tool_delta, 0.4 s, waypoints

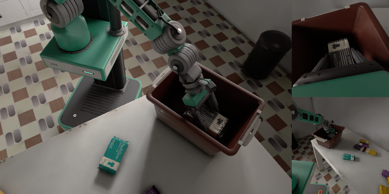R 239 689 343, 46 80 -38, -64 0 -77, 80. Camera 769, 1 84 54, 100 -1 0

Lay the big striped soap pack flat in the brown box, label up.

R473500545500500501490
